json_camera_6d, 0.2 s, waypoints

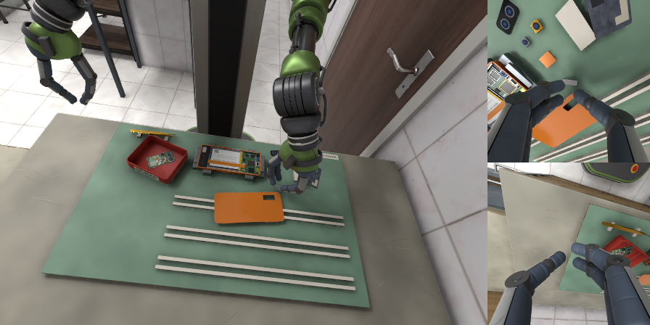R -384 -153 544, -5 75 66, 96 -15 25, 8, tips 0 -13 145, 12 12 147, -12 12 147. L 93 51 589, -23 56 79, 63 71 -32, 12, tips 0 15 145, 12 -14 146, -12 -14 146. Base. Camera 1388, 13 -56 -82
{"right": {"position": [-0.384, -0.153, 0.544], "rotation": [-0.283, -0.642, 0.713, 0.958, -0.148, 0.246], "gripper": 0.008, "thumb": [0.000, -0.013, 0.145], "index": [0.012, 0.012, 0.147], "middle": [-0.012, 0.012, 0.147]}, "left": {"position": [0.093, 0.051, 0.589], "rotation": [0.742, -0.430, 0.515, 0.632, 0.705, -0.321], "gripper": 0.012, "thumb": [0.000, 0.015, 0.145], "index": [0.012, -0.014, 0.146], "middle": [-0.012, -0.014, 0.146]}, "base": [0.000, 0.000, 0.000]}

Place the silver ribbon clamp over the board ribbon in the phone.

{"right": {"position": [-0.384, -0.153, 0.544], "rotation": [-0.282, -0.642, 0.713, 0.958, -0.148, 0.246], "gripper": 0.008, "thumb": [0.000, -0.013, 0.145], "index": [0.012, 0.012, 0.147], "middle": [-0.012, 0.012, 0.146]}, "left": {"position": [0.091, 0.060, 0.599], "rotation": [0.731, -0.442, 0.520, 0.645, 0.697, -0.314], "gripper": 0.012, "thumb": [0.000, 0.015, 0.145], "index": [0.012, -0.014, 0.147], "middle": [-0.012, -0.014, 0.147]}, "base": [0.000, 0.000, 0.000]}
